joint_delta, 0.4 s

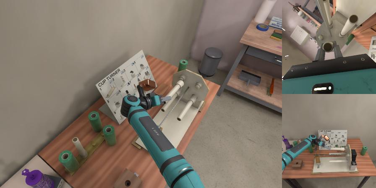R joints 44 8 92 -72 85 44, 409 -630 248, -63 -70 -32, 61 -19 -77, 26. Base. Camera 373 -38 948, 19 -63 -76, -95 -31 2

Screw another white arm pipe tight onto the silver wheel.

R509506495498491498475 B500500500
